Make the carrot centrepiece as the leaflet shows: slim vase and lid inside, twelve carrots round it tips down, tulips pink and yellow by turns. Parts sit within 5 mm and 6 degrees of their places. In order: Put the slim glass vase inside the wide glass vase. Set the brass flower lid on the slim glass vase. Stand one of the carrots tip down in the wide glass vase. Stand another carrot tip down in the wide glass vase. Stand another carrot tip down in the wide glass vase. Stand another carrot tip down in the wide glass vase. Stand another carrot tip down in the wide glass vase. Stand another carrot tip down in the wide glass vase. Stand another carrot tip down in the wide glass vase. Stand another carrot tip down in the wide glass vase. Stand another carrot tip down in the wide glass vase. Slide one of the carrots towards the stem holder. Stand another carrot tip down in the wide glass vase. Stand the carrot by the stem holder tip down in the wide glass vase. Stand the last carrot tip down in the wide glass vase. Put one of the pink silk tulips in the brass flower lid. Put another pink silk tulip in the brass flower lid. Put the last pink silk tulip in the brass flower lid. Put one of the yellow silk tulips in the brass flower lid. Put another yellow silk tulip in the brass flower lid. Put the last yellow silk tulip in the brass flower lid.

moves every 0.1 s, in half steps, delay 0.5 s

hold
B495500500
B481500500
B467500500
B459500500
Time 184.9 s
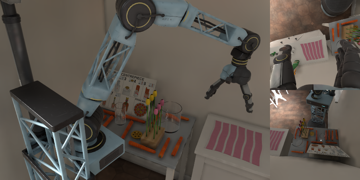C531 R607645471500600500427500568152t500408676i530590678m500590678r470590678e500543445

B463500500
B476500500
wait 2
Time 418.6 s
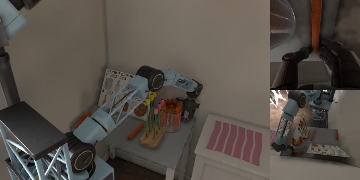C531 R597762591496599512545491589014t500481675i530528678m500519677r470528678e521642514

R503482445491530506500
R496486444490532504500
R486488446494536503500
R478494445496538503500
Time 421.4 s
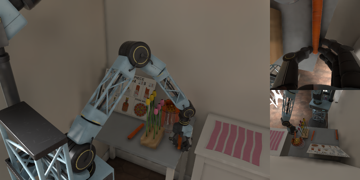C531 R571760517497600503596504474014t500482675i530528678m500519677r470528678e501602498

R465502453498512502500
R462500456498518502500
R453498464500522502500
R448500472501524504500
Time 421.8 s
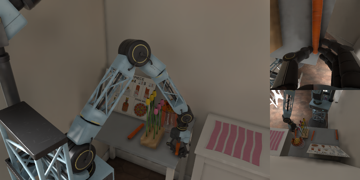C531 R566760506496600502595504470014t500482675i530528678m500519677r470528678e500598493

R445500489500532502500
R444502508500540502500
R443502520500542500500
R445500524498542500500
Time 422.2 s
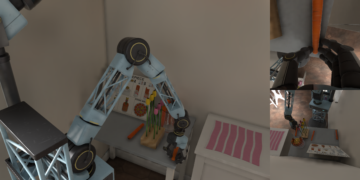C531 R559760496495600502592505462014t500482675i530528678m500519677r470528678e498595489

R448500525500540500500
R450502525500538502500
R455504520500532502500
R463504519500526500500
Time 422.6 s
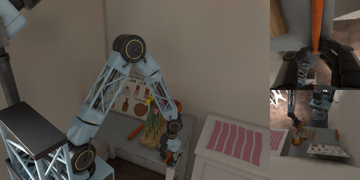C531 R548760493494600504581507442014t500482675i530528678m500519677r470528678e494591488

R470504513500520500500
R475506510500516500500
R485506507
hold
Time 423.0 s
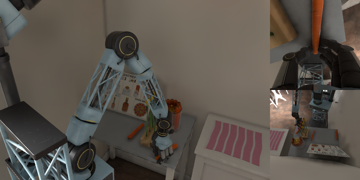C531 R537761498496600505560507420014t500482675i530528678m500519677r470528678e486589492

R498504500500500502500t500506498
Rt500507498
Rt500508498
Rt500494499m500503499
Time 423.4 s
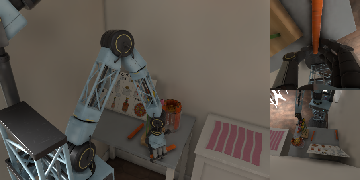C531 R530761501497600506547506412014t500482675i530528678m500519677r470528678e482588494

Rt500496498
Rm500503499
Rt500494500m500504500
Rt500494501i500501501m500505500
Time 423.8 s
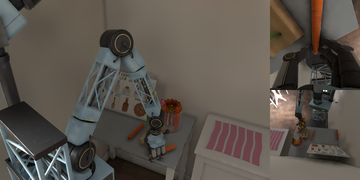C531 R529761501497600506545506411014t500483675i530528678m500519677r470528678e481588494

R502502500i500500501m500504501
Rt500498501i500499501
hold
hold
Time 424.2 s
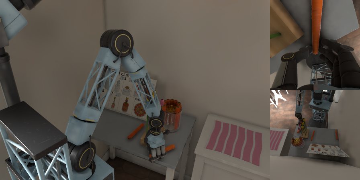C531 R529761501497600506545506411019t500480674i530528677m500522676r470528678e481588494

Ri500500501
Ri500501501
Ri500502501
Ri500503501
R500502500i500504501
R500492500i500505501
R502478500i500505501
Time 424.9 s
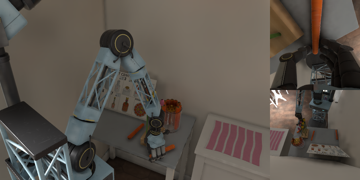C531 R529761501497600506545506411029t500474675i530527678m500527677r470528678e481588494

R502462500i500502500
R500456500t500499501i500498500m500500501
R500470500500500500500i500497499
hold
R502500500
Ri500499500
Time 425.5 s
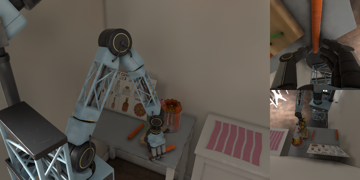C531 R529758501497600506545507411029t500474675i530532679m500527677r470528678e479587493

hold
hold
R518496497t500498500i500577492r500578492
R541492493500500498500i500595480r500595480
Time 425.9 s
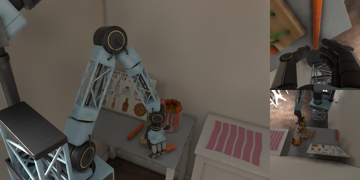C531 R529753501497600506545507411031t500473676i530529678m500527678r470528678e475584491

R574490491498500498500
R595488498496500499500
R609492518495500497500i500510492r500512491
R608494540495500497500i500504497e532548553
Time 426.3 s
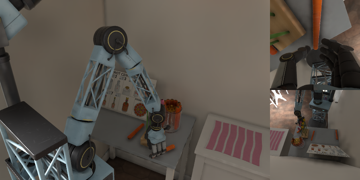C531 R531753501497600506546507411031t500473676i530543682m500527678r470542682e475584491

R582498565495500497500
R551500580495500497500
R522500567
R508500545
